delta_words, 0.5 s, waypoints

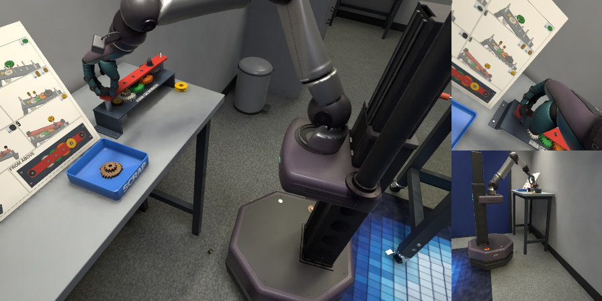R -252 420 633, 1 100 0, -93 1 36, 16, tips 10 32 123, 24 62 125, 6 63 125, -10 40 59, -21 39 54. Base. Camera 1357, 7 68 73, 99 -10 0

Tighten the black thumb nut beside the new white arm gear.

R up 1 away 1 tipaway 1 cw 38 tipleft 1 close 16t509516495i499494498m500492498r500501498l500501498 B500500499
